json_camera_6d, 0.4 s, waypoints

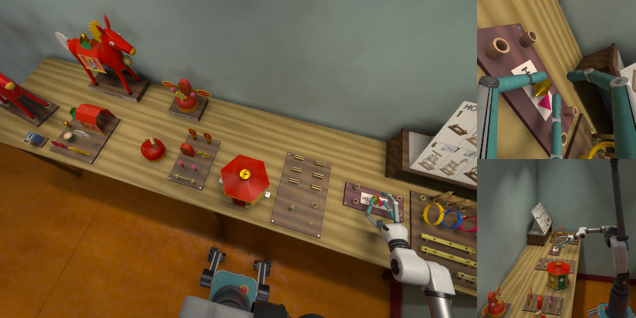R 590 168 891, 22 -60 77, 89 -20 -41, 38, tips 0 -25 199, 22 13 199, -22 13 199. Base. Camera 935, -1 -41 -91
{"arm": {"position": [0.590, 0.168, 0.891], "rotation": [-0.396, -0.774, -0.495, 0.893, -0.197, -0.405], "gripper": 0.038, "thumb": [0.000, -0.025, 0.199], "index": [0.022, 0.013, 0.199], "middle": [-0.022, 0.013, 0.199]}, "base": [0.000, 0.000, 0.000]}

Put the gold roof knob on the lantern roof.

{"arm": {"position": [0.591, 0.176, 0.918], "rotation": [-0.409, -0.764, -0.500, 0.892, -0.220, -0.395], "gripper": 0.038, "thumb": [0.000, -0.025, 0.199], "index": [0.022, 0.013, 0.199], "middle": [-0.021, 0.012, 0.199]}, "base": [0.000, 0.000, 0.000]}
